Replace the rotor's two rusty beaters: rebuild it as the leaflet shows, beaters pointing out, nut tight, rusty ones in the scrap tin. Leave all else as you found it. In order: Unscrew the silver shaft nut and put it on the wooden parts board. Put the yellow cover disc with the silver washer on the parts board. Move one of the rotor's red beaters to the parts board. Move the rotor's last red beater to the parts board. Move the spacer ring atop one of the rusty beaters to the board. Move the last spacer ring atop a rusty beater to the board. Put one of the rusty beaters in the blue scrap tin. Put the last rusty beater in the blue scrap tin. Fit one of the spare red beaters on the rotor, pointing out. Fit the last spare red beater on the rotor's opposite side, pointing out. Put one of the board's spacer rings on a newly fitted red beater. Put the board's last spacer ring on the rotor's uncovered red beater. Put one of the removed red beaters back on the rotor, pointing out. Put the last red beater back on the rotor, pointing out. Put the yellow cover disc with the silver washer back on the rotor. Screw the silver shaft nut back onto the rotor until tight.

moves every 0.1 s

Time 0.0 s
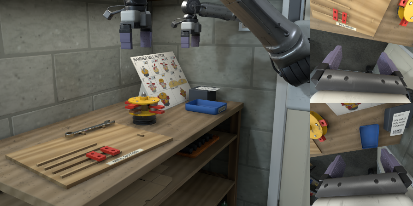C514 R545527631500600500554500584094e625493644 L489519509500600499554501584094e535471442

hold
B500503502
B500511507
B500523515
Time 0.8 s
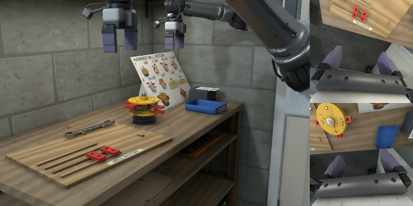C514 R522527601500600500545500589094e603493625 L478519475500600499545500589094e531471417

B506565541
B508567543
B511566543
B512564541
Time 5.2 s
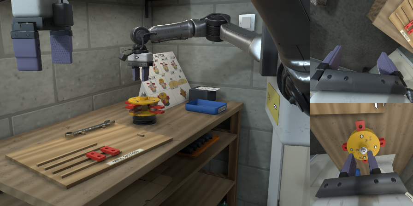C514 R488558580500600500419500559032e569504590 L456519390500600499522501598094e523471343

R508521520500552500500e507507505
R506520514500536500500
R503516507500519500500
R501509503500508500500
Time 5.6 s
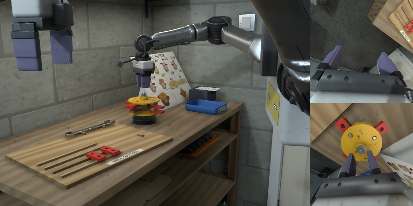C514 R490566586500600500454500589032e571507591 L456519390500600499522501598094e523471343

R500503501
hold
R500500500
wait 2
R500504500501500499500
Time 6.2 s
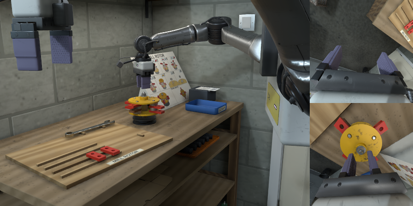C514 R490566586500600500454500589032e571507592 L456519390500600499522501598094e523471343

R500510499
R500515499
R501517500500500500468
R501515500
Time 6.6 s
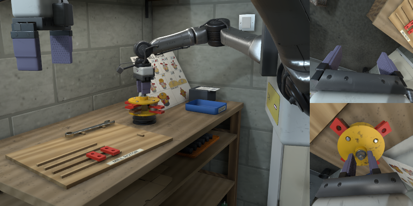C514 R491572586501600501454500589032e570509592 L456519390500600499522501598094e523471343

R500510500
R500505500
hold
hold
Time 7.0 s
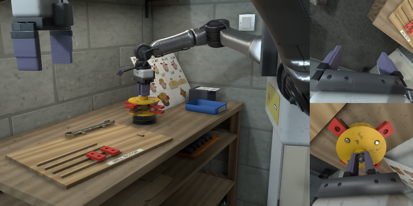C514 R491574585501600501454500589018e570510592 L456519390500600499522501598094e523471343

hold
hold
R499500500500477500500
R499500500500453500500
R500500500500441500500e502511503
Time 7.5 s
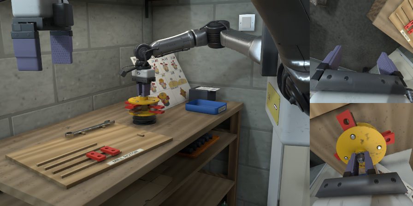C514 R491574585501600501421500562018e570511592 L456519390500600499522501598094e523471343

R500500500499441500500
R499500500499441500500
R499500500500442500500
R499500500500442500500e499501500
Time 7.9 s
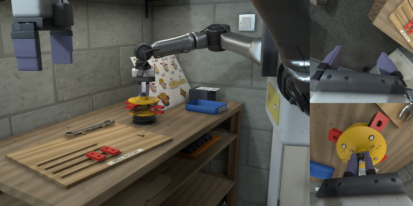C514 R490574585500600500402500480018e571515593 L456519390500600499522501598094e523471343

R499500500500441500500
R499500500500441500500
R499500500500441500500
R499500500500442499500e500502500
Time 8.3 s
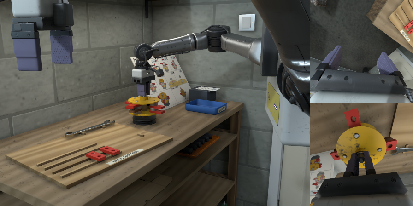C514 R490574585500600500451500413018e571516593 L456519390500600499522501598094e523471343

R499500500500442499500
R499500500500441500500e500500500
R499500500499441500500
R499500500499442500500
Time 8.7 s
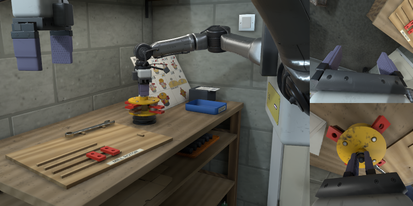C514 R490574585501600500534500406018e571516593 L456519390500600499522501598094e523471343

R499500500500442500500
R499500500500441500500e500500500
R499500500500441500500
R500500500500441500500
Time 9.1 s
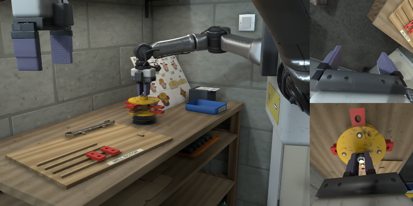C514 R490574585500600501593500464018e571517593 L456519390500600499522501598094e523471343

R500500500500441499500
R500500500500442499500e500501500
R500500500499442499500
R500500500499441499500
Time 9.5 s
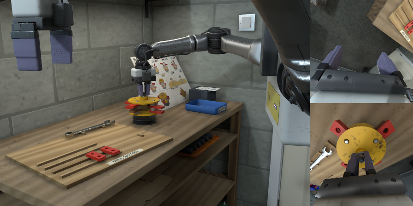C514 R491574585500600500588499548018e571518594 L456519390500600499522501598094e523471343

R500500500500441500500e499501500
R500500500500442500500
R500500500500446500500
R500500500500465500500
